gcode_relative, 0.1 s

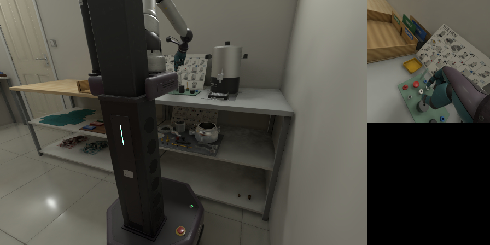R 531 87 950, -9 18 -98, 85 53 2, 12, tips 15 28 125, 15 65 125, 7 44 74, -10 40 66, -21 39 60. Base. Camera -598 -419 1044, 86 35 -37, 37 -93 -2

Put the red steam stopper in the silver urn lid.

G91 G1 X-1.6 Y13.9 Z-18.8 A0.3 B0.6 C1.7 S11.6
